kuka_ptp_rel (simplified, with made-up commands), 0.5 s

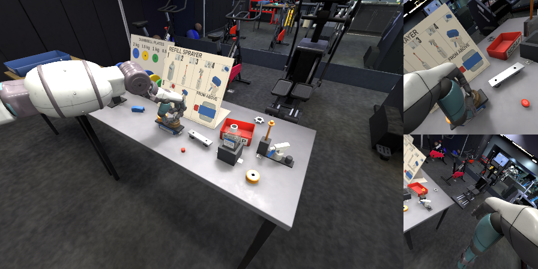R joints 80 105 -16 126 -79 80 -148, 480 -459 1271, 0 1 -100, 100 -1 0, 119, tips 21 -14 152, 30 130 154, 6 130 155. L joints 108 63 -85 102 75 -50 14, 778 292 912, 0 0 -100, -88 48 0, 4, tips 24 -39 133, 27 -74 135, 9 -54 86. Torso joints 413. Base. Head 15 42. Camera 225 21 1371, 72 19 -67, 26 -97 0

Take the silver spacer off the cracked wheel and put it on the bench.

R: PTP_REL {A1 0.09, A2 0.07, A3 -0.11, A4 0.01, A5 0.04, A6 -0.05, A7 -0.03}
L: PTP_REL {A1 0.98, A2 0.17, A3 0.85, A4 0.37, A5 0.94, A6 -1.59, A7 -0.20}
L: GRIP(0.0)
L: SET_middle({middle_x 0.0, middle_y -1.2, middle_z -3.8})
